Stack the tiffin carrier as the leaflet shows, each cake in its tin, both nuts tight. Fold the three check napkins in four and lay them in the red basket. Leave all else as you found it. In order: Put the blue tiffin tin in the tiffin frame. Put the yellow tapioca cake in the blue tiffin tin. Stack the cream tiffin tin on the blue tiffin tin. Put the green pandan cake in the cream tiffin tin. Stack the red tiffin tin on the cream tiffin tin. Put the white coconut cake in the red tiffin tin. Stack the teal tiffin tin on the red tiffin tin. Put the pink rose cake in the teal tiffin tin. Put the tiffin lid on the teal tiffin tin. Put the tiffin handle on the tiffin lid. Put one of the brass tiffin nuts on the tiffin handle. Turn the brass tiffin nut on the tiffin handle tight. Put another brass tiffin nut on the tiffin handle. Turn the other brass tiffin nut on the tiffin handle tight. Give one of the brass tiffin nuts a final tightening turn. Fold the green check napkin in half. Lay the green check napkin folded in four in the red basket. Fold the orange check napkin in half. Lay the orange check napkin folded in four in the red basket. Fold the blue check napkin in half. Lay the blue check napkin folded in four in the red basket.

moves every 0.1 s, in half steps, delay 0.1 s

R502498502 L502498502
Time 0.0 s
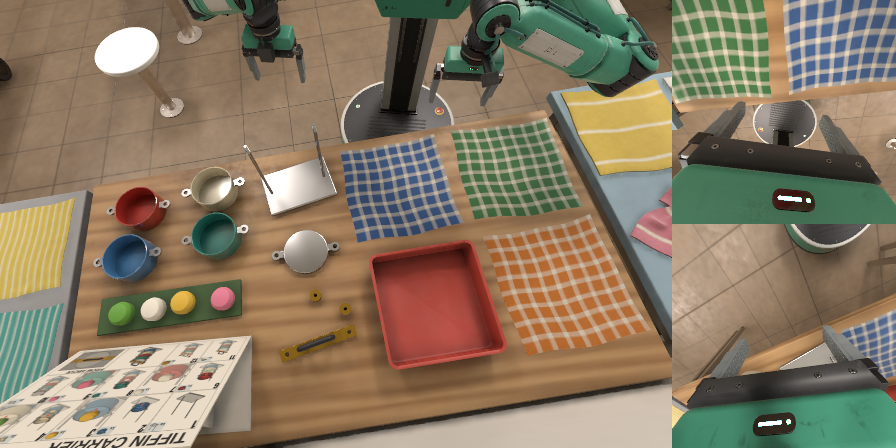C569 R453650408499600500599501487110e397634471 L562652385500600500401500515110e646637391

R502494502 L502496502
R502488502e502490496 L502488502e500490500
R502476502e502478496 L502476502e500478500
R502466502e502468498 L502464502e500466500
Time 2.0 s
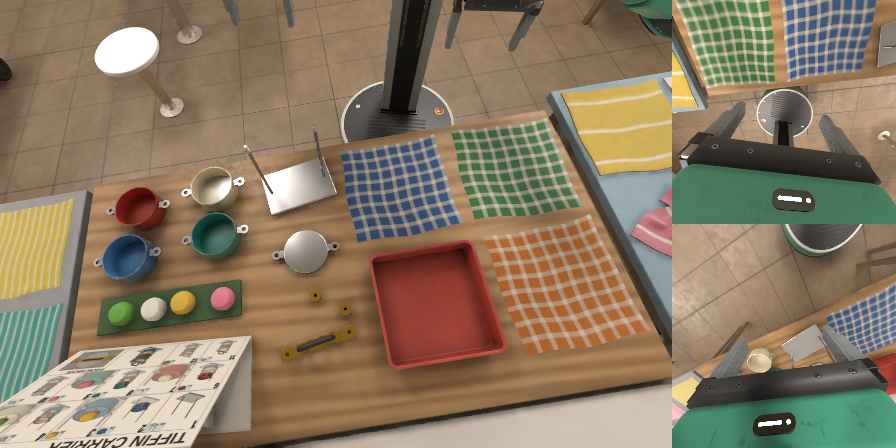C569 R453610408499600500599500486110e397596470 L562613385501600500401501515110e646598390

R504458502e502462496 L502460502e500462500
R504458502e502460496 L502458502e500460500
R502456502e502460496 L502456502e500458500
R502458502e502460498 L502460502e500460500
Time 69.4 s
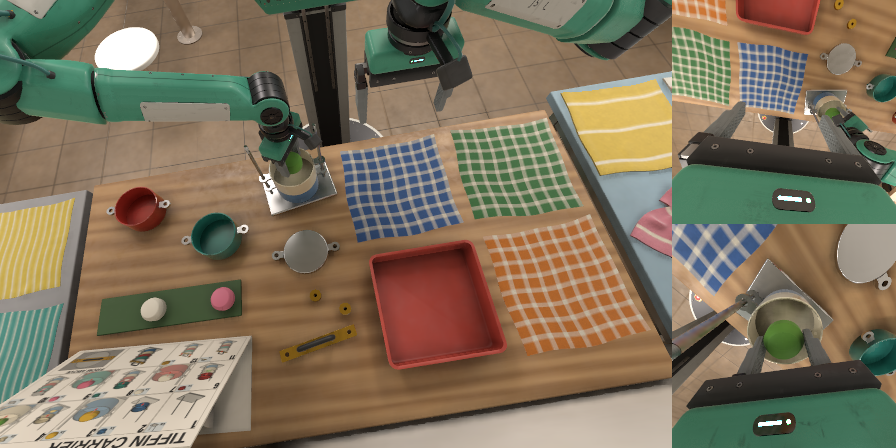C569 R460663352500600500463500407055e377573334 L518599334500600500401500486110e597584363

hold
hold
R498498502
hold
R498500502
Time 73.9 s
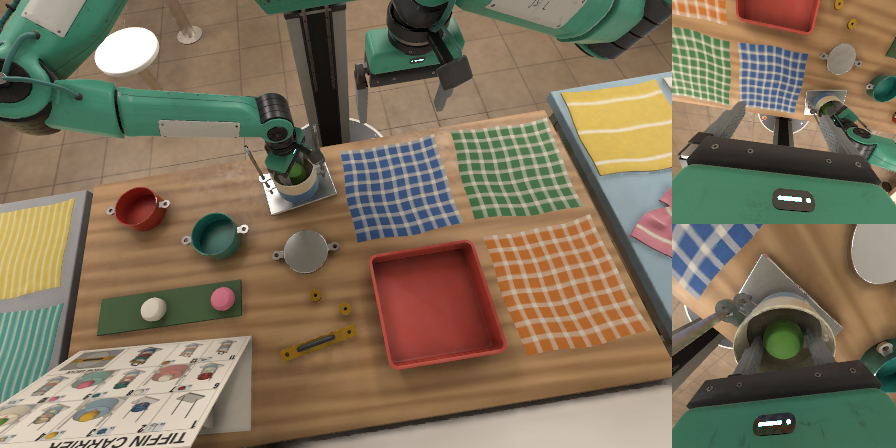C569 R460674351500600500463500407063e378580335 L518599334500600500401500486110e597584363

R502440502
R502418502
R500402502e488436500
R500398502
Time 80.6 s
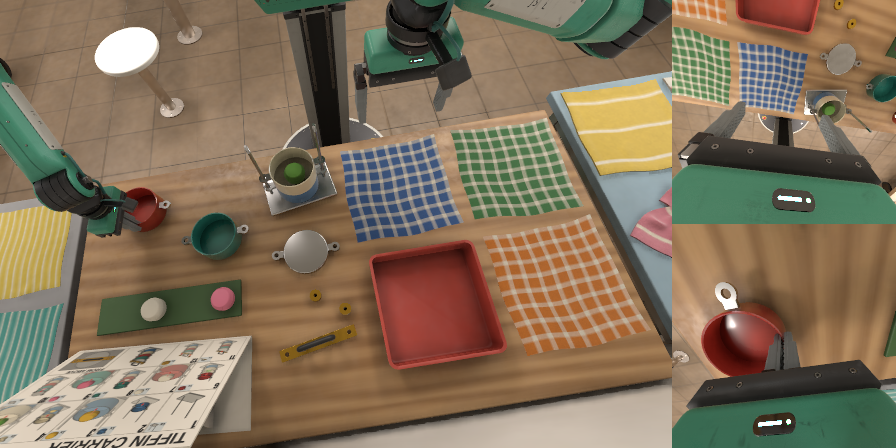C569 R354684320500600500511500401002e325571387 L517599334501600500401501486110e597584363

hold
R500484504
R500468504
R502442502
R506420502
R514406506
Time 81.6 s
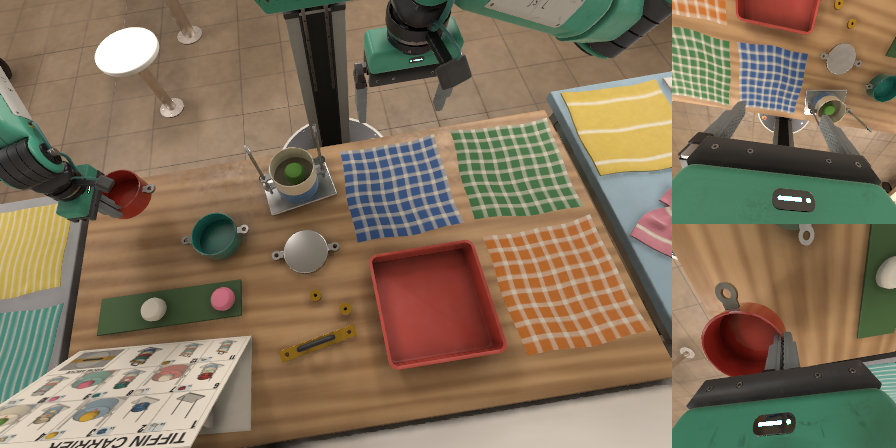C569 R360657321500600500511500401002e321567399 L517599334501600500401501486110e597584363

R548416509
R550416509
R552418509
R556420511
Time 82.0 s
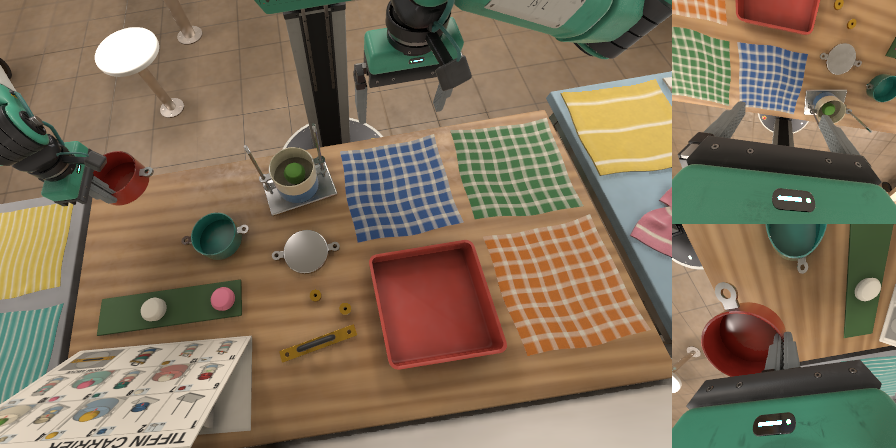C569 R369640323500600499511500401002e321566400 L517599334501600500401501486110e597584363

R562426511500498500500
R570432513500494500500
R578440515502492500500
R584452515502492500500e519478448
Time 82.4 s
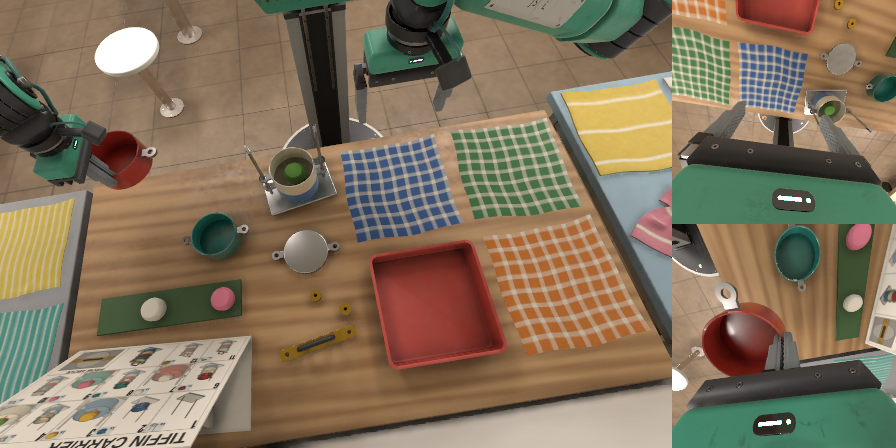C569 R382626325499600499513499401002e322564394 L517599334501600500401501486110e597584363

R588466515500492500500e523474442
R592476517500490500500
R594486519500490500500
R594492519500490498500
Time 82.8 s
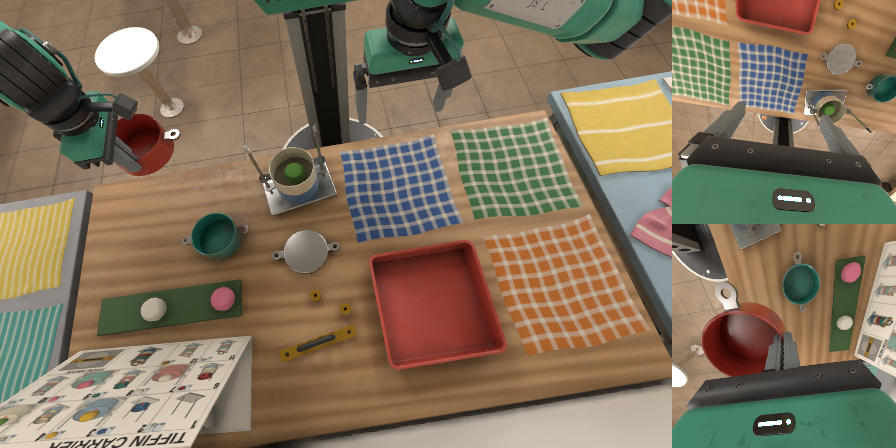C569 R400620328499600499520500402002e328559382 L517599334501600500401501486110e597584363

R596496519502490498500
R594498519502490500500e551478421
R596498517500492500500e559476419
R598496517500492500500
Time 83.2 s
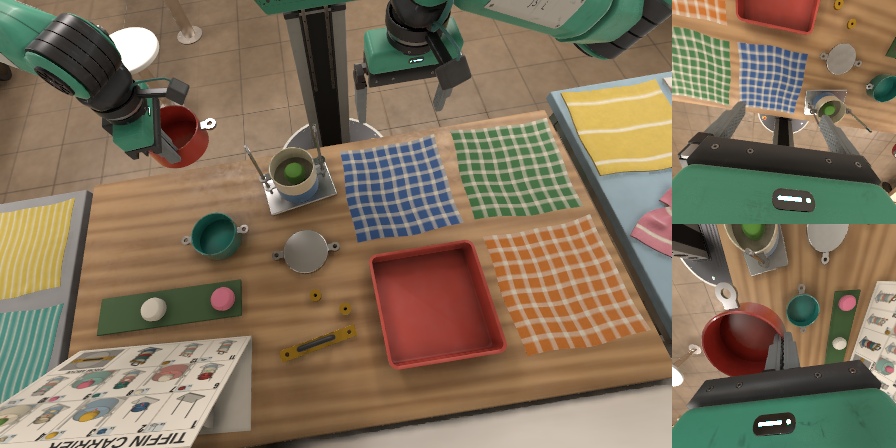C569 R420620331499600500526500403002e338555366 L517599334501600500401501486110e597584363

R596498519500492500500
R596498519500492498500
R596498519500494498500e577486429
R594498519e583484433
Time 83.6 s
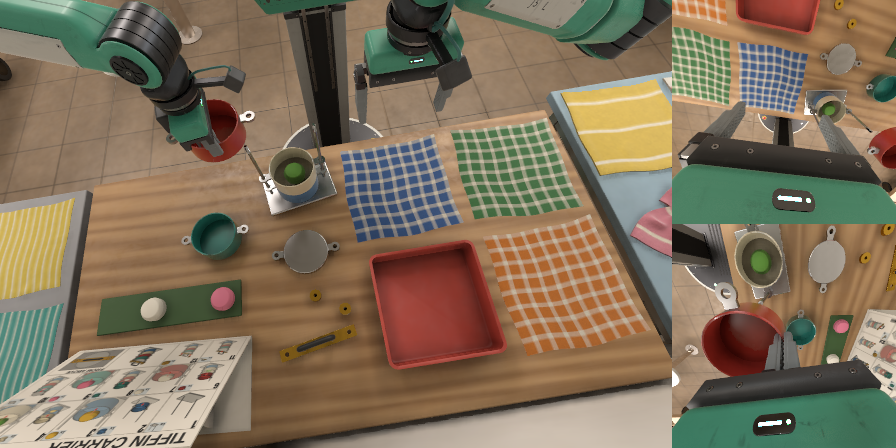C569 R440620334500600499531500405002e352552351 L518599334501600500401501486110e597584363

R592498519e589488437
R594504519e587496441
R586516517e583502449
R560538513
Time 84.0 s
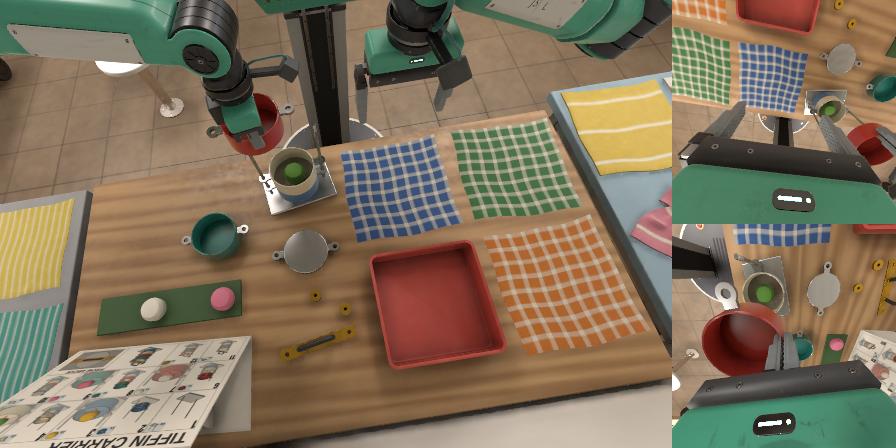C569 R459621337500600500532500405002e370551339 L518600334501600500401501486110e597584363

R530552508
R508546504
R500530504
R498512504
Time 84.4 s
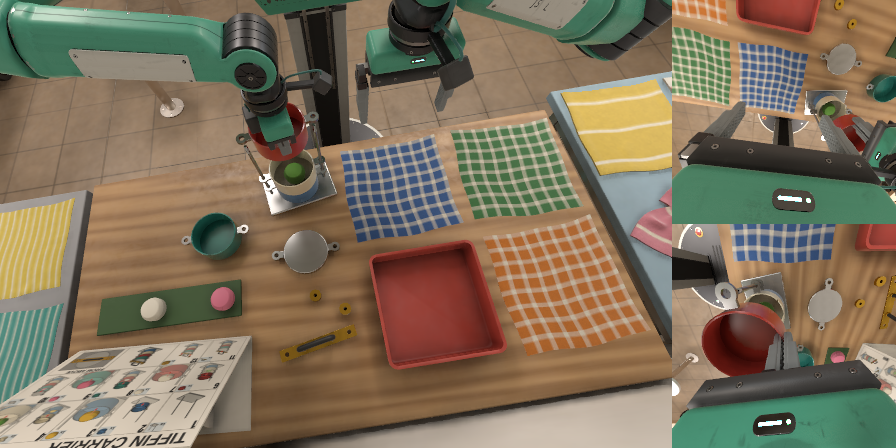C569 R465630338500600499532500405002e375556336 L518599334500600500401500486110e597584362

hold
hold
hold
R500498502
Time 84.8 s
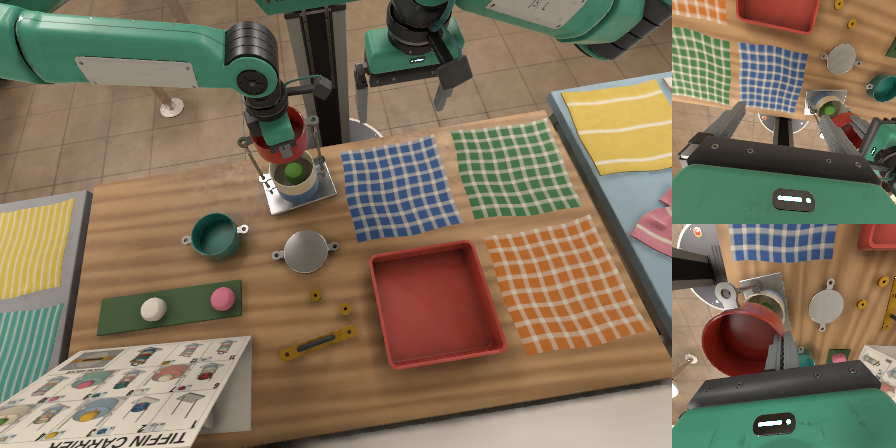C569 R465631338500600499532499405002e375556336 L518599334500600500401500486110e597584363

hold
hold
R498500502
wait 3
R500500504
R500502504502498500500
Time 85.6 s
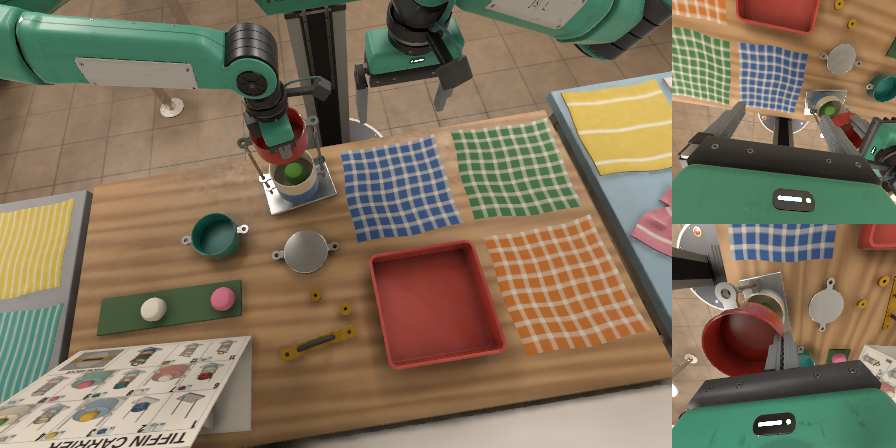C569 R465631338500600499532499405002e375556336 L518599334500600500401500486110e597584363

R500506504
R500508502
R500508502
R500508504
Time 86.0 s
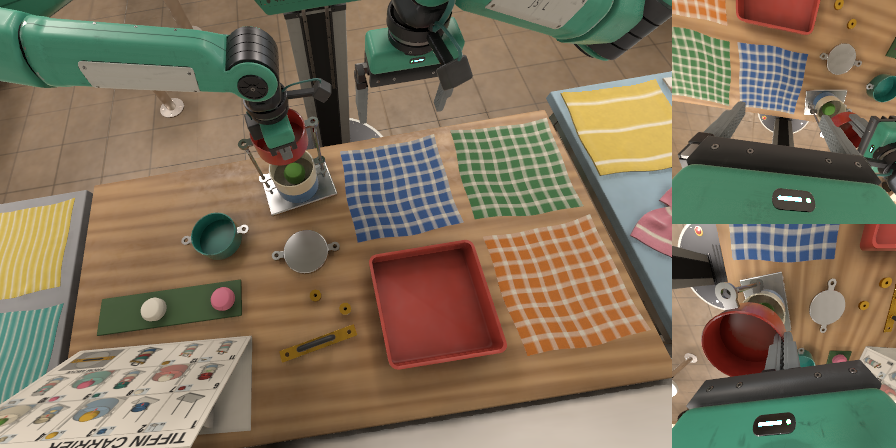C569 R465633338500600500533500406002e375558335 L518599334500600500401500486110e597584363

R500510504
R500510502
R500510502
R500510502
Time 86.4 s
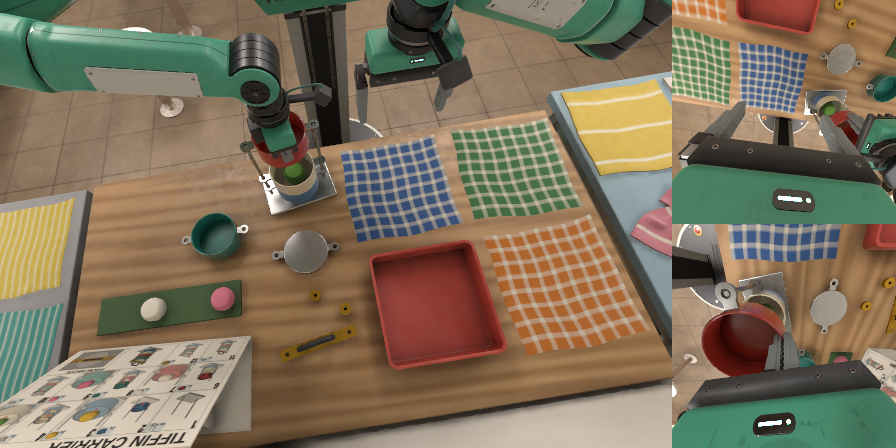C569 R465636338500600500533500406002e375559335 L518599334500600500401500486110e597584362

R500510502
R500508502
R500508504
R500510504
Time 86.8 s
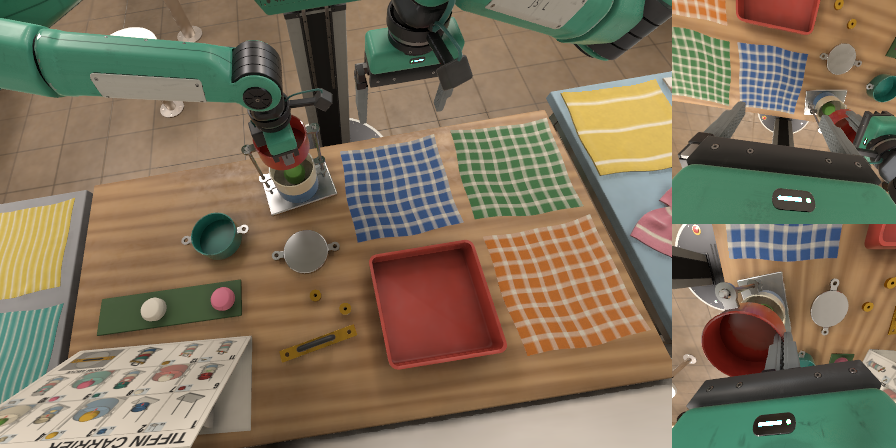C569 R465638338500600500533500406002e375560335 L518599334500600500401500486110e597584362

R500508502
hold
hold
R500496504500498502500
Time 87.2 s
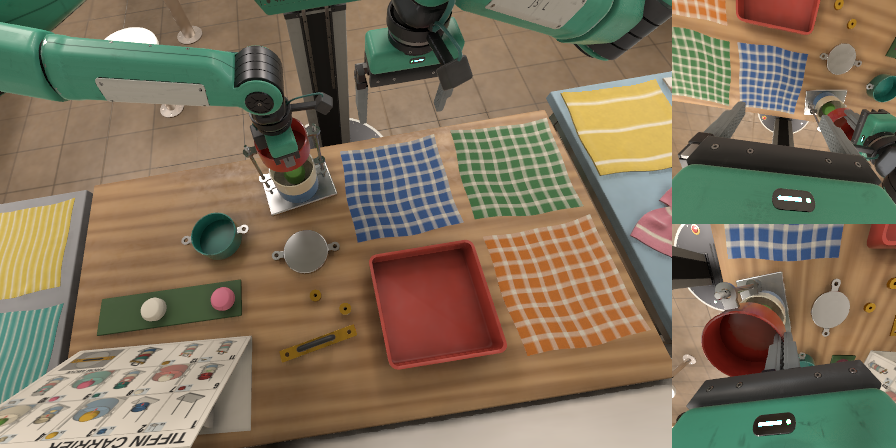C569 R465640338500600500533500406002e376561335 L518599334500600500401500486110e597584362

hold
R500498502500500500500
R500504502
R500512502
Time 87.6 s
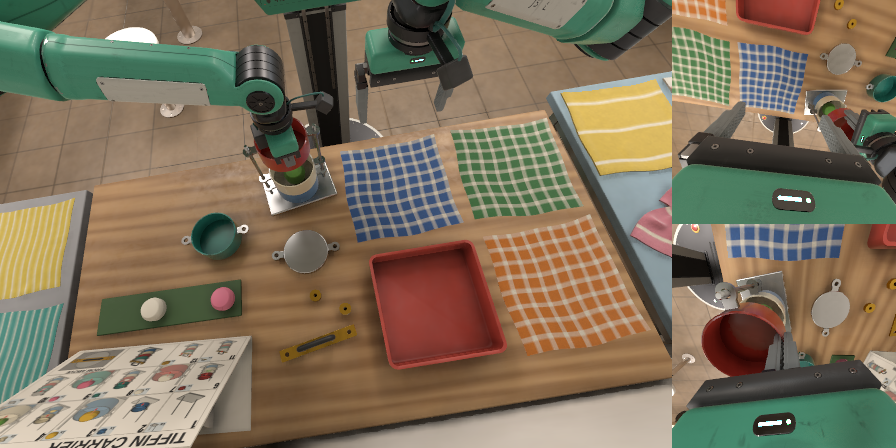C569 R465640339500600500533500406002e376561335 L518599334500600500401500486110e597584363

R500524502
R500536502
R498544504e508520496
R500546504
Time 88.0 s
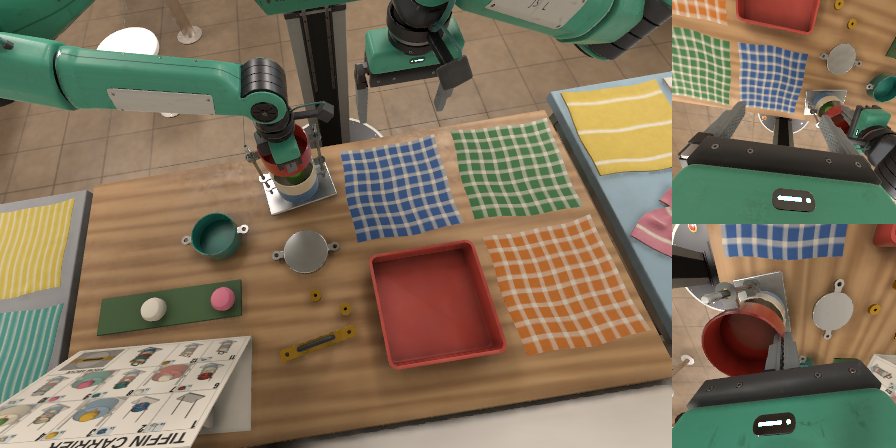C569 R465647338500600500533500406002e377565334 L518599334500600500401500486110e597584363

R500540502
R500532502
R500518502
hold
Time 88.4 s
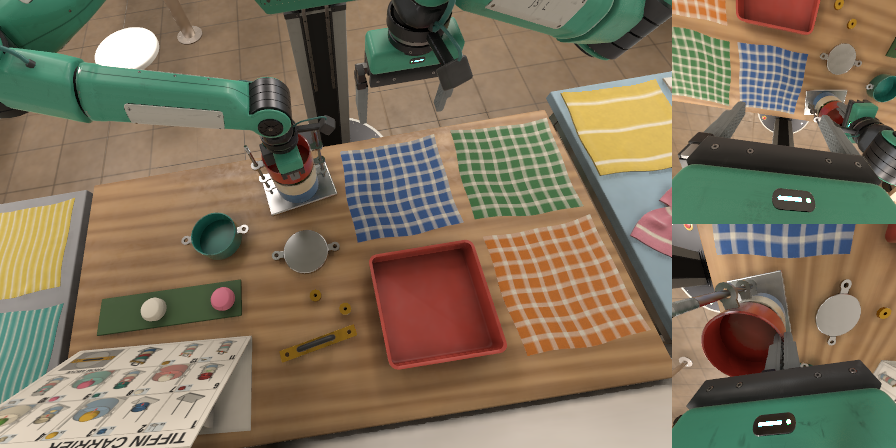C569 R465654338500600500533500406002e378569334 L518600334500600500401500486110e597584363

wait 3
R498498504
R498502502
R500506502
R500508502
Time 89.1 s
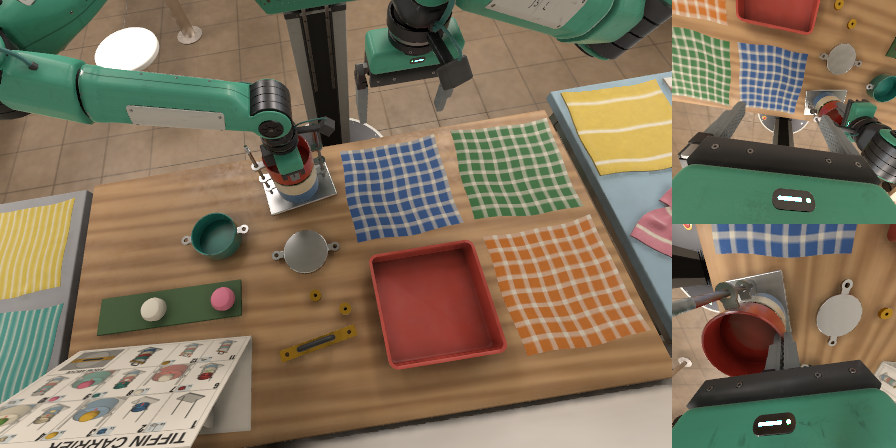C569 R465655338500600500533500406002e378570334 L518599334500600500401500486110e597584363

R500508504
R500506502
R500504502
R500504502
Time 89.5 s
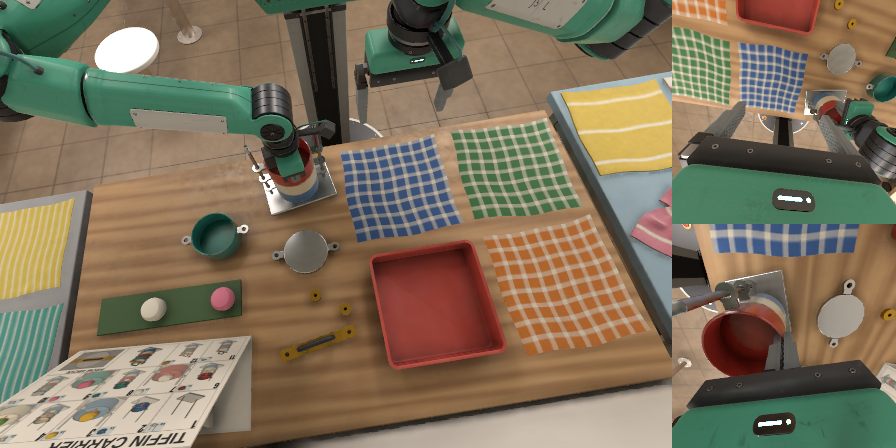C569 R465657338500600500533500406002e378571334 L518599334500600500401500486110e597584363

R500506502
R500506502
R500498502
hold
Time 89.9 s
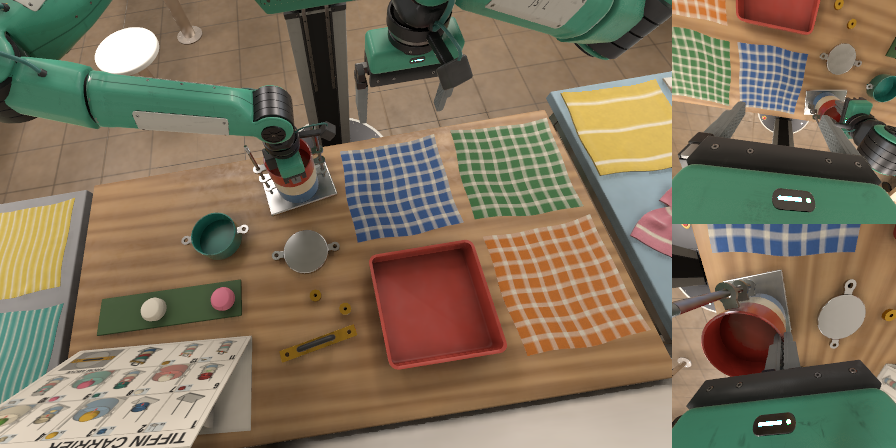C569 R465658339500600500533500406002e378571334 L518599334500600500401500486110e597584363

hold
hold
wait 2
R500498502500500500520
hold
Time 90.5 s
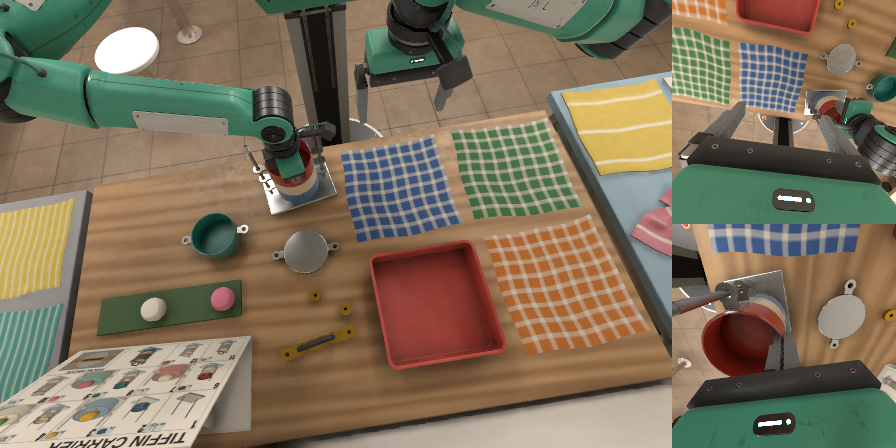C569 R465658338500600500533500406003e378571334 L518599334500600500401500486110e597584363

hold
hold
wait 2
R500486502
R500470500
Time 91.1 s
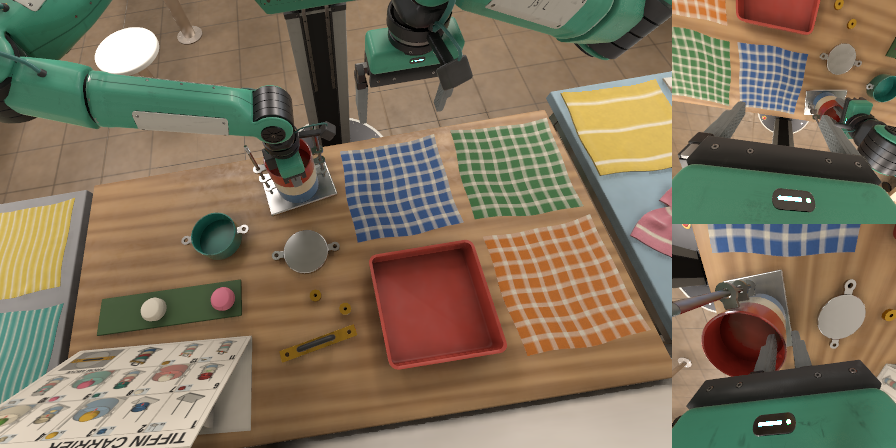C569 R465657338500600500533500406022e378571334 L518599334500600500401500486110e597584363

R502444492
R506430482
R509442452
R507466424
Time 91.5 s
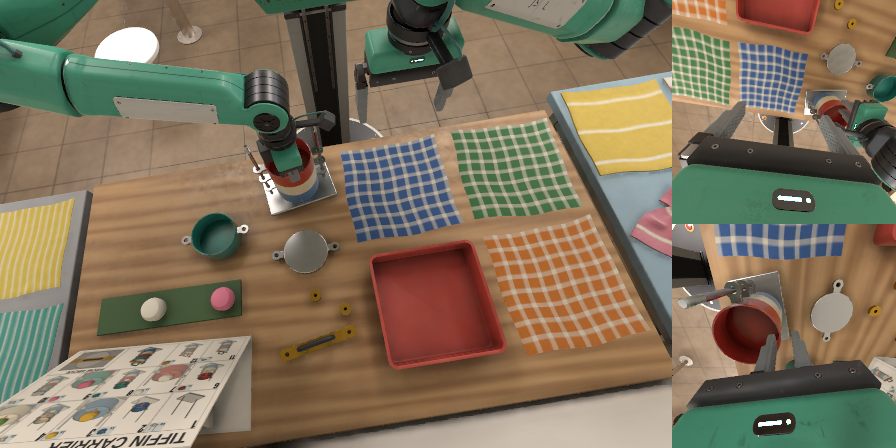C569 R466645333500600500533500406022e377565334 L518599334500600500401500486110e597584363

R485486414
R459496419e474494512
R435504433e456494521
R421508445498502500507
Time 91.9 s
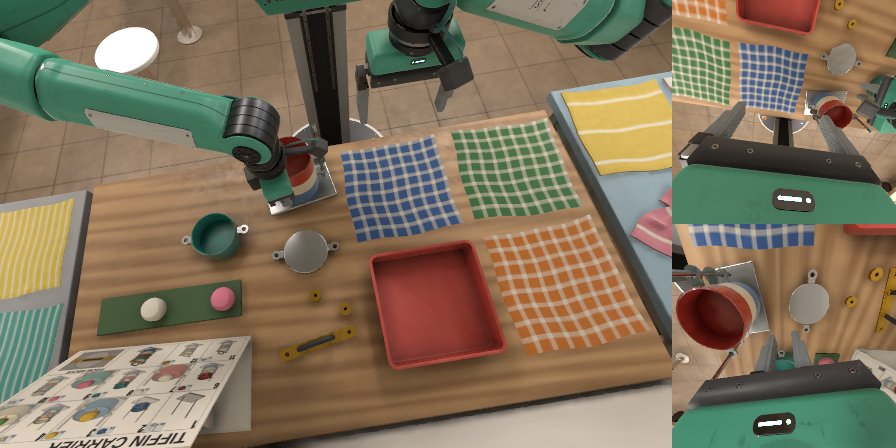C569 R459644317500600501533501406022e372563336 L518600334500600500401500486110e597584363

R415510453498504500500
R413512455498504500507
R413510453498506500500
R413510453500506502507
